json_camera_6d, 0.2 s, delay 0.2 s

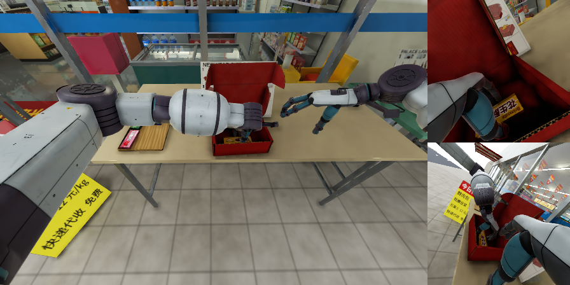R 345 -83 567, -28 55 79, -87 -50 4, 119, tips 21 -14 152, 30 129 154, 5 130 155. L 132 -20 720, 0 67 74, 8 74 -67, 60, tips 21 -18 153, 30 -98 155, 6 -98 154. Base. Head 0 48. Camera 1345, 0 -67 -74
{"right": {"position": [0.345, -0.083, 0.567], "rotation": [-0.417, 0.673, -0.611, -0.865, -0.500, 0.040], "gripper": 0.119, "thumb": [0.021, -0.014, 0.152], "index": [0.030, 0.129, 0.154], "middle": [0.005, 0.130, 0.155]}, "left": {"position": [0.132, -0.020, 0.720], "rotation": [0.997, -0.057, 0.055, 0.079, 0.736, -0.673], "gripper": 0.060, "thumb": [0.021, -0.018, 0.153], "index": [0.030, -0.098, 0.155], "middle": [0.006, -0.098, 0.154]}, "base": [0.000, 0.000, 0.000], "head": [0.000, 0.837]}

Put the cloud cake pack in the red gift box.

{"right": {"position": [0.345, -0.083, 0.567], "rotation": [-0.417, 0.673, -0.611, -0.865, -0.500, 0.040], "gripper": 0.119, "thumb": [0.021, -0.014, 0.152], "index": [0.030, 0.130, 0.154], "middle": [0.005, 0.130, 0.155]}, "left": {"position": [0.132, -0.033, 0.704], "rotation": [0.997, -0.057, 0.055, 0.079, 0.736, -0.673], "gripper": 0.062, "thumb": [0.021, -0.017, 0.153], "index": [0.030, -0.098, 0.155], "middle": [0.006, -0.098, 0.154]}, "base": [0.000, 0.000, 0.000], "head": [0.001, 0.837]}
